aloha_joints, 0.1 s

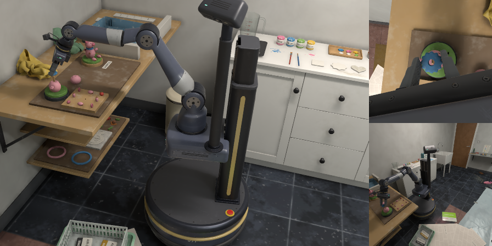R joints -4 41 42 5 69 -11, 717 65 148, 46 11 -88, 25 -97 1, 39. Torso joints 292. Base. Camera -21 1722 1095, 6 -82 -57, -99 -10 5
[-0.071, 0.724, 0.739, 0.085, 1.196, -0.193, 0.35, 0.292, 0.000, 0.000, 0.000]

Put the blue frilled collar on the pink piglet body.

[-0.070, 0.727, 0.768, 0.089, 1.169, -0.187, 0.32, 0.292, 0.000, 0.000, 0.000]
